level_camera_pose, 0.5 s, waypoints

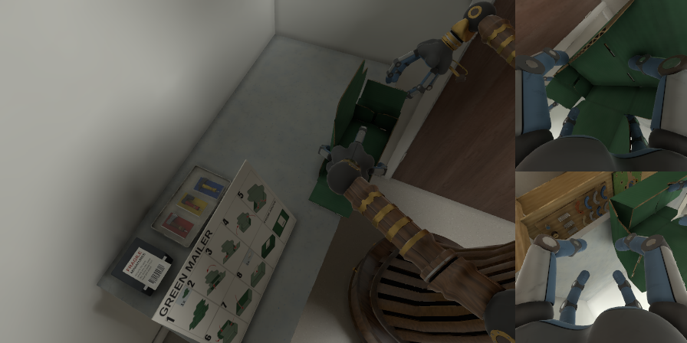R 438 861 828, -60 78 -17, -80 -59 12, 79, tips 0 -49 179, 49 -1 178, 0 49 179, -49 0 179. L 246 900 568, 30 70 65, -30 72 -63, 143, tips 0 76 178, 86 0 179, 0 -86 179, -86 0 178. Base. Camera 972, -6 86 50, 100 7 0
R610715457440578483420441512079t500500500i500500500m500500500r500500500 L562725392530570565470572437143t500500500i500500500m500500500r500500500 B500500500

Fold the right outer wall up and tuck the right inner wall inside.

R596720444461578452413452493079i500502500r499500500 L561729391531567567470574440192t500549489i499500500r506499500
